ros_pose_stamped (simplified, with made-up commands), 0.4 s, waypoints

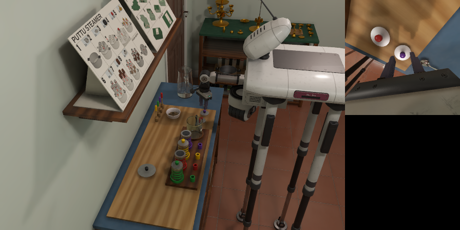R 474 -366 862, 1 1 -100, 70 -71 0, 40. Base. Camera 277 1387 2113, 18 -78 -60, -98 -21 -2
pose: {position: {x: 0.4741, y: -0.3662, z: 0.8621}, orientation: {x: -0.925, y: -0.380, z: -0.006, w: 0.005}}
gripper: {position: 0.0398}
base: {forward: 0.0000, left: 0.0000, turn_left: 0.000}

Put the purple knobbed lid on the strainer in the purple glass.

pose: {position: {x: 0.4652, y: -0.3705, z: 0.8403}, orientation: {x: -0.927, y: -0.376, z: -0.004, w: -0.005}}
base: {forward: -0.0002, left: -0.0002, turn_left: 0.000}
